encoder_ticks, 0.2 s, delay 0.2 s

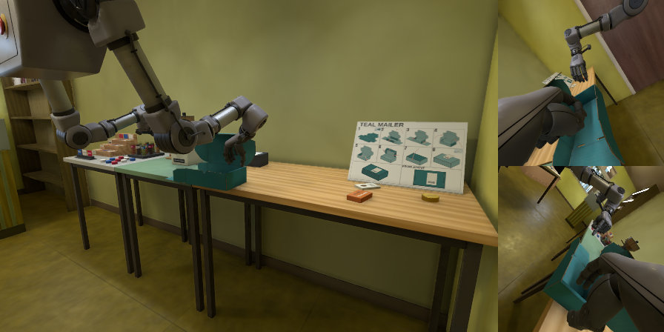R joints 21 1 89 45 -94 -86, 537 -153 902, 25 11 -96, -3 99 10, 45, tips 15 17 124, 23 77 125, 5 77 125, -13 77 122, -35 78 109. L joints 11 13 100 64 -85 -61, 490 180 912, 11 -30 -95, -32 89 -32, 0, tips 32 -78 95, 26 -107 124, 5 -40 64, -11 -37 58, -27 -36 55. Torso joints 692. Base. Camera -256 -817 1110, 78 59 -21, 60 -80 -2
2287,2064,3066,2556,974,1067,45,15,17,124,23,77,125,5,77,125,-13,77,122,-35,78,109,2169,2199,3182,2777,1086,1352,0,32,-78,95,26,-107,124,5,-40,64,-11,-37,58,-27,-36,55,692,0,0,2048

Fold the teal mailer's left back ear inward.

2343,2025,2952,2588,992,1097,52,15,12,124,23,81,125,5,81,125,-14,82,122,-35,82,109,2121,2198,3210,2766,1193,1386,0,33,-78,95,26,-111,122,5,-40,64,-11,-37,58,-26,-36,55,692,0,0,2048
